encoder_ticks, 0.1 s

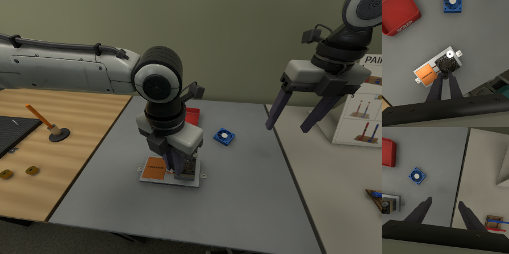R joints 110 61 -91 110 105 -102 61, 408 -292 147, 0 0 -100, -18 -98 0, 84. L joints 106 19 -95 113 103 -84 -123, 344 23 76, 0 0 -100, -59 -81 0, 19. Torso joints 258. Base. Head -4 46. Camera 150 -6 428, 69 -5 -72, -7 -100 0
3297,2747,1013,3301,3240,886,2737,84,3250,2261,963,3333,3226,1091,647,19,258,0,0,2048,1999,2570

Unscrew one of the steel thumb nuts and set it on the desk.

3295,2748,1012,3302,3238,889,2738,84,3272,2258,938,3333,3239,1115,942,0,259,0,0,2048,2000,2570
